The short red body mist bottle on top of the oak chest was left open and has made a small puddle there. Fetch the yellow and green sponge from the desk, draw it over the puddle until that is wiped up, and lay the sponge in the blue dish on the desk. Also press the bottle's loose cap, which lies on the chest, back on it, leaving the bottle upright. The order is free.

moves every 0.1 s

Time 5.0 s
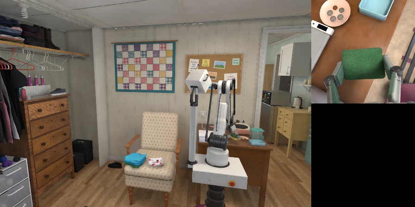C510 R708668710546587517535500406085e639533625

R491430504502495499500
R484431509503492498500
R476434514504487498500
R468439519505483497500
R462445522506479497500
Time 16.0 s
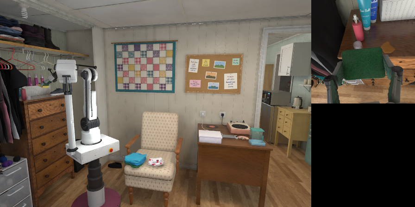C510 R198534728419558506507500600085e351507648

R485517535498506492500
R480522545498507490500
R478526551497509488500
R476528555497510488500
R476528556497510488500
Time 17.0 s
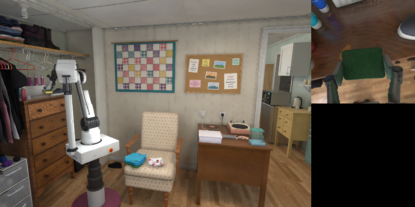C510 R179555771445582517532502595085e314514677

R477531545498508490500
R478532535499506492500
R482530521
R485525509500502498500
R488516494
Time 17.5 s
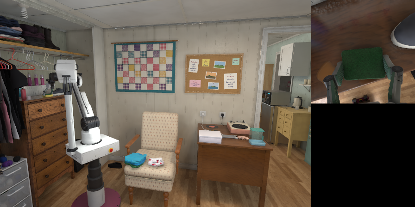C510 R171567782454587519538500592085e299523689

R488507482
R487503473
R485502468
R485501466
R485501465
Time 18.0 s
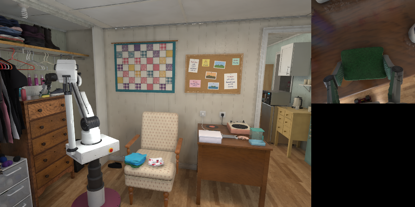C510 R166568771454586520539500592085e299522685

R485501465
R486501465
R490501466
R496501468
R508501474
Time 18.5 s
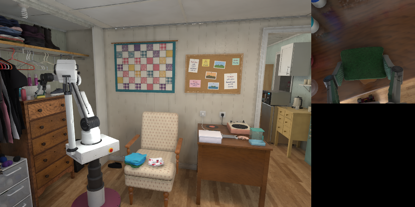C510 R162568758454586520539500592085e300520680

R520501484
R524501501
R523499516
R521489524
R523476521500499501500
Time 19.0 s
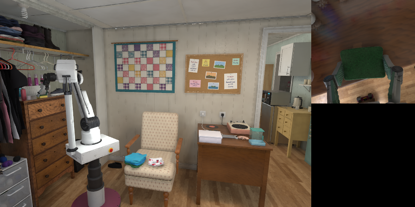C510 R170567760454586519538500592085e306516678

R528465501501496505500
R531459479503492510500
R533458460504489514500
R534459452504488516500
R534461449504487517500
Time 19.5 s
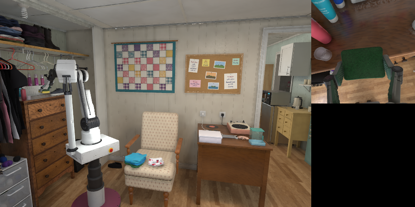C510 R183550750439577516526501596085e323510668

R534462448504487517500
R533462448504487517500
R531464451504487516500
R526470460503489514500
R519478470502492510500
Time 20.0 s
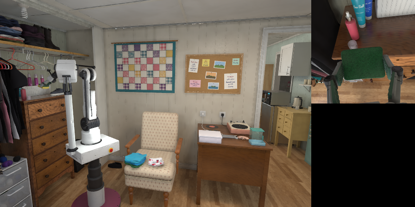C510 R196536730421561507509500600085e347507651

R511487483501495506500
hold
hold
R500500500
hold
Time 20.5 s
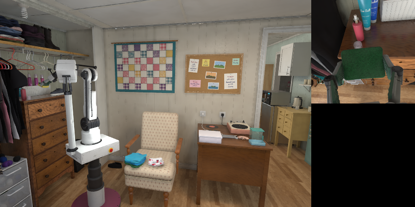C510 R198533727419558505506499600085e351507647

hold
B499500499
B498499495
B496498489
B493496483
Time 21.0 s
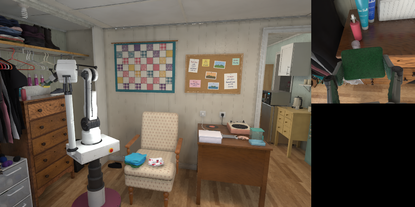C510 R201534730419558507508500600085e352507647

R500500499 B490495478
B488493472
B486491466
B483489460
B479487455
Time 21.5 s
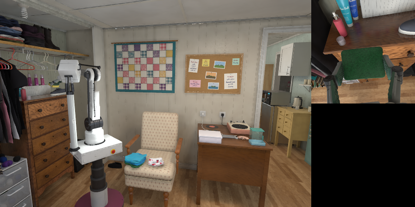C510 R220534745420558516519500598085e359507645

B477484450
B475481446
B472477441
B470473437
B468469432
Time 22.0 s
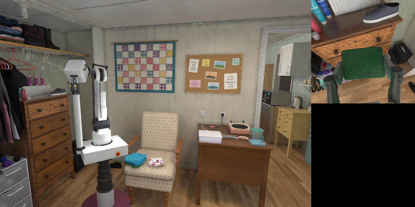C510 R261534767425558532539500592085e376507641

B466465428
B465460425
B466455422
B466450419
B467445416
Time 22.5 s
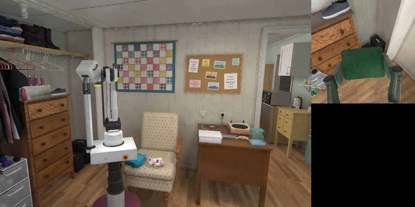C510 R327534788437558551563500578085e402507635

B468440414
B471435412
B475432411
B478429410
B482427409
